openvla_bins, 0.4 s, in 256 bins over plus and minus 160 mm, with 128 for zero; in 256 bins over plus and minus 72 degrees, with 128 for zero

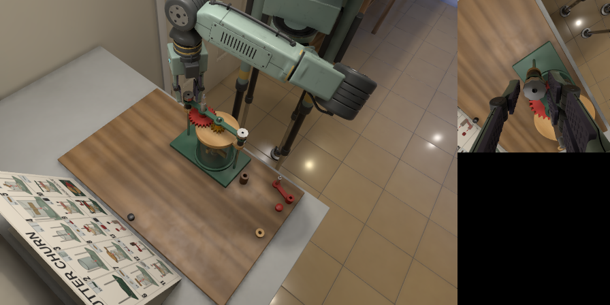R -108 -156 799, -11 54 84, 95 -20 25, 37. Base. Camera 807, 11 -54 -84

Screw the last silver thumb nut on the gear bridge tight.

129 128 128 133 104 90 38 128 128 128
